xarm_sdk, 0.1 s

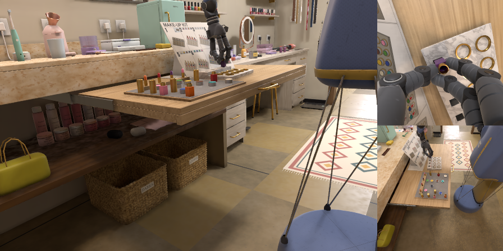R 665 -199 884, -19 -5 -98, -91 38 16, 0, tips 0 -14 175, 15 18 179, -15 -6 170. Base. Camera 5 999 987, 57 -76 -31, -81 -58 -7
arm.set_servo_cartesian([665.3, -199.3, 884.1, 170.6, -6.6, -111.6])
arm.set_gripper_position(0)
arm.move_thumb(0.0, -14.1, 175.1)
arm.move_index(15.2, 18.3, 179.1)
arm.move_middle(-15.2, -5.7, 170.3)
base.move(0.0, 0.0, 0.0)

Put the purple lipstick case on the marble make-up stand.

arm.set_servo_cartesian([665.3, -198.2, 880.7, 170.6, -6.1, -111.1])
arm.move_thumb(0.0, 3.1, 167.0)
arm.move_index(15.2, -13.5, 163.3)
arm.move_middle(-15.2, -7.0, 169.6)
